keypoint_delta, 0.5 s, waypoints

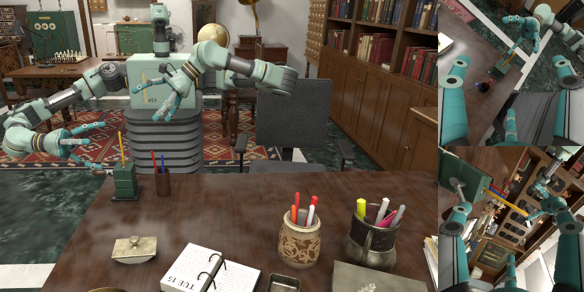R -387 409 907, 100 5 2, 5 -100 0, 142, tips 0 -80 147, 71 41 147, -71 41 147. L -207 310 963, -71 67 -20, -70 -64 32, 142, tips 0 82 147, 72 -41 147, -71 -41 147. Camera 607, 0 42 91, 100 0 0

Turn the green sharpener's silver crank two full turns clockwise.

R500555478499499499500499499t500499499 L500500500t500499500i499500500m501500500
